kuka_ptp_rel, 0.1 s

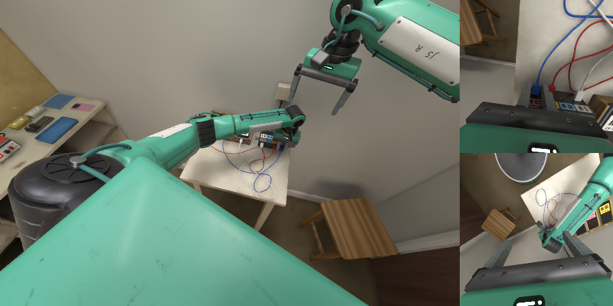R joints 98 7 -80 83 -84 102 -103, 574 67 1211, 0 0 -100, 0 100 0, 110. L joints 57 17 -66 65 56 -87 60, 690 115 842, 1 0 -100, -30 95 0, 22. Torso joints 727. Camera 118 41 1508, 49 33 -80, 55 -84 0

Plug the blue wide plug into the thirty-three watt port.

L: PTP_REL {A1 0.49, A2 0.54, A3 0.48, A4 1.92, A5 0.37, A6 -1.61, A7 0.86}
L: GRIP(29.9)
